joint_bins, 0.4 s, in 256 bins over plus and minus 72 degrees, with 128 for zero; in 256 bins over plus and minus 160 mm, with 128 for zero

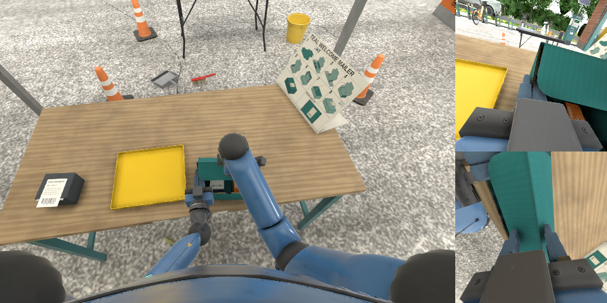R joints -31 10 109 -8 -105 -64, 480 -14 987, 27 0 -96, 96 2 27, 47. L joints -35 -17 91 -102 -41 113, 482 106 929, 99 8 -9, 8 -99 6, 6. Torso joints 768. Base. Head 0 57. Camera 100 0 1680, 54 0 -84, 0 -100 0

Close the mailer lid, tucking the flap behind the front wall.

128 128 128 128 128 128 126 128 128 128 128 128 128 71 128 128 128 128 128 128
